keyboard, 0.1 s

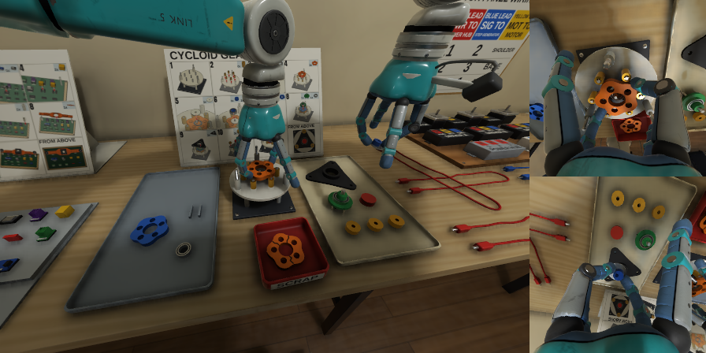R 210 149 299, -1 100 1, -94 -1 35, 15, tips 0 -13 123, 87 0 116, 0 15 124, -79 0 120. L -7 209 301, -1 100 0, 68 0 73, 51, tips 0 32 123, 76 0 122, 0 -33 122, -85 0 118. Base. Head -10 38. Camera 287, 0 62 79, 100 0 0

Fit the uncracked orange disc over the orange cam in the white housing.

R> x14 L> f3 x14
